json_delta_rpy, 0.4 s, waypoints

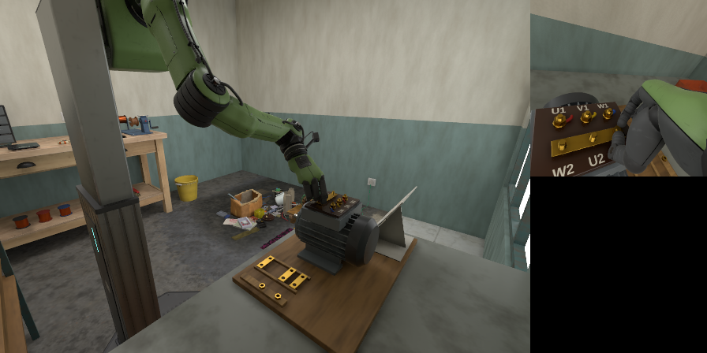R 262 -546 188, 15 -25 -96, -60 -79 11, 2, tips 18 34 106, 18 58 108, 7 45 63, -10 43 56. Base. Camera -271 -861 469, 68 66 -32, 70 -72 -1

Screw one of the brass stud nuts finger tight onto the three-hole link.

{"arm": {"position": {"x": 2.4, "y": -0.9, "z": 1.2}, "rotation": {"roll": -3.3, "pitch": -5.6, "yaw": -23.8}, "grip": 0.00, "thumb": {"thumb_x": 0.4, "thumb_y": 4.0, "thumb_z": -2.1}, "index": {"index_x": 1.0, "index_y": -6.9, "index_z": -3.9}, "middle": {"middle_x": 0.0, "middle_y": -0.1, "middle_z": 0.0}, "ring": {"ring_x": -0.4, "ring_y": 0.3, "ring_z": -0.4}}}
